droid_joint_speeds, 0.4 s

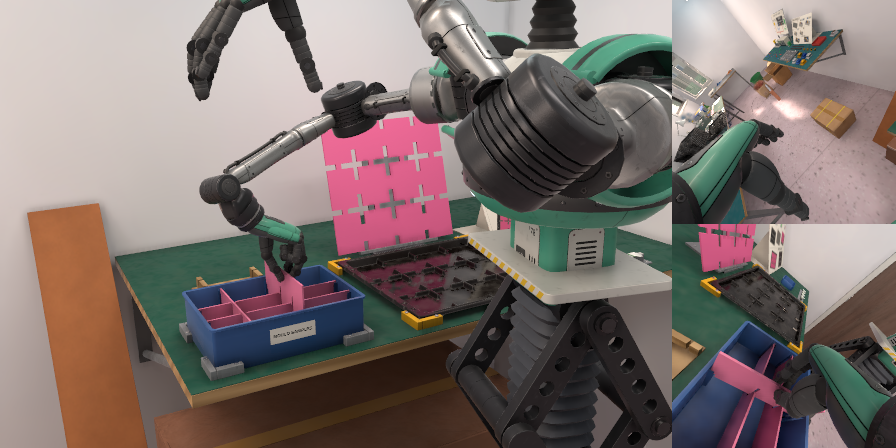R joints 77 54 -98 87 99 -109 -157, 360 -327 129, -7 -1 -100, -98 -20 7, 0, tips 15 37 124, 24 50 125, 6 51 125, -10 43 56, -22 41 51. L joints 93 44 -46 111 72 -114 53, 429 171 534, 0 1 -100, -100 0 0, 96, tips 15 12 123, 21 -106 124, 4 -106 125, -13 -107 122, -28 -104 102. Torso joints 400. Base. Camera 486 895 592, -18 -94 -29, -98 19 -3

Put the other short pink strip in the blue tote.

[-0.09, -0.06, -0.02, -0.09, -0.05, 0.09, -0.04, 1.00, 0.000, 0.000, 0.000, 0.000, 0.000, 0.000, 0.000, 0.000, 0.000, 0.000, 0.000, 0.000, 0.000, 0.000, 0.000, 0.00, 0.00, 0.00, 0.00, 0.00, 0.00, 0.00, 0.00, 0.000, 0.000, 0.000, 0.000, 0.000, 0.000, 0.000, 0.000, 0.000, 0.000, 0.000, 0.000, 0.000, 0.000, 0.000, 0.000, 0.000, 0.000, 0.000]
